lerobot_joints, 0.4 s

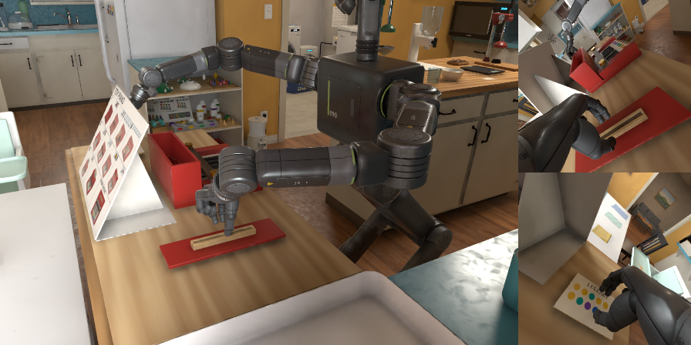R joints 109 54 -123 59 108 -40 1, 636 -478 925, 0 0 -100, 100 0 0, 34, tips 15 22 124, 23 71 125, 6 71 125, -10 40 66, -22 39 60. L joints 91 43 -90 68 128 -72 -73, 553 202 928, 0 -9 -100, 0 100 -9, 34, tips 16 -23 124, 24 -72 126, 7 -72 126, -10 -40 66, -22 -39 59. Torso joints 261. Base. Camera 835 928 1416, -41 -81 -42, -89 45 1
{"right_j1.pos": 109.0, "right_j2.pos": 53.6, "right_j3.pos": -123.1, "right_j4.pos": 59.2, "right_j5.pos": 107.8, "right_j6.pos": -40.0, "right_j7.pos": 1.4, "right_grip.pos": 35, "right_thumb_x.pos": 15.0, "right_thumb_y.pos": 22.0, "right_thumb_z.pos": 124.2, "right_index_x.pos": 23.3, "right_index_y.pos": 71.0, "right_index_z.pos": 125.1, "right_middle_x.pos": 5.8, "right_middle_y.pos": 70.6, "right_middle_z.pos": 125.0, "right_ring_x.pos": -10.3, "right_ring_y.pos": 40.1, "right_ring_z.pos": 65.8, "right_little_x.pos": -21.6, "right_little_y.pos": 39.2, "right_little_z.pos": 59.7, "left_j1.pos": 91.1, "left_j2.pos": 42.9, "left_j3.pos": -89.8, "left_j4.pos": 67.6, "left_j5.pos": 128.4, "left_j6.pos": -71.9, "left_j7.pos": -73.0, "left_grip.pos": 36, "left_thumb_x.pos": 15.6, "left_thumb_y.pos": -22.5, "left_thumb_z.pos": 124.1, "left_index_x.pos": 24.0, "left_index_y.pos": -71.6, "left_index_z.pos": 125.7, "left_middle_x.pos": 6.6, "left_middle_y.pos": -71.7, "left_middle_z.pos": 125.5, "left_ring_x.pos": -9.6, "left_ring_y.pos": -40.2, "left_ring_z.pos": 66.0, "left_little_x.pos": -21.6, "left_little_y.pos": -39.4, "left_little_z.pos": 59.2, "t1.pos": 261.3, "forward.pos": 0.0, "left.pos": 0.0, "turn_left.pos": 0.0}

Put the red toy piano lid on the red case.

{"right_j1.pos": 109.0, "right_j2.pos": 53.6, "right_j3.pos": -123.1, "right_j4.pos": 59.1, "right_j5.pos": 107.9, "right_j6.pos": -40.0, "right_j7.pos": 1.3, "right_grip.pos": 35, "right_thumb_x.pos": 14.8, "right_thumb_y.pos": 21.7, "right_thumb_z.pos": 124.2, "right_index_x.pos": 23.3, "right_index_y.pos": 71.4, "right_index_z.pos": 125.1, "right_middle_x.pos": 5.8, "right_middle_y.pos": 70.8, "right_middle_z.pos": 124.6, "right_ring_x.pos": -10.4, "right_ring_y.pos": 40.1, "right_ring_z.pos": 66.0, "right_little_x.pos": -21.4, "right_little_y.pos": 39.2, "right_little_z.pos": 59.3, "left_j1.pos": 88.1, "left_j2.pos": 42.4, "left_j3.pos": -89.5, "left_j4.pos": 67.0, "left_j5.pos": 127.6, "left_j6.pos": -70.4, "left_j7.pos": -75.0, "left_grip.pos": 36, "left_thumb_x.pos": 15.5, "left_thumb_y.pos": -22.7, "left_thumb_z.pos": 124.2, "left_index_x.pos": 24.0, "left_index_y.pos": -71.6, "left_index_z.pos": 125.7, "left_middle_x.pos": 6.6, "left_middle_y.pos": -71.8, "left_middle_z.pos": 125.5, "left_ring_x.pos": -9.6, "left_ring_y.pos": -40.2, "left_ring_z.pos": 66.1, "left_little_x.pos": -21.2, "left_little_y.pos": -39.3, "left_little_z.pos": 58.7, "t1.pos": 261.3, "forward.pos": 0.0, "left.pos": 0.0, "turn_left.pos": 0.0}
